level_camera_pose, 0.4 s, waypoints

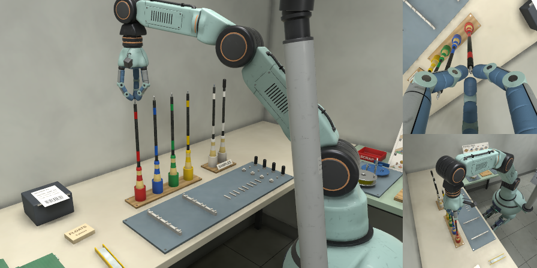R -206 236 1038, -2 100 2, -88 -2 48, 7, tips 0 -11 146, 11 6 146, -9 6 146. Base. Camera 603, 0 33 94, 100 -1 0
R449559510498600502412498548007t500500500i500500500m500500500 B500500500

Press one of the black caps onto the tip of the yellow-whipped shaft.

R457554512503600501419502558037t500484500i512507500m487507500
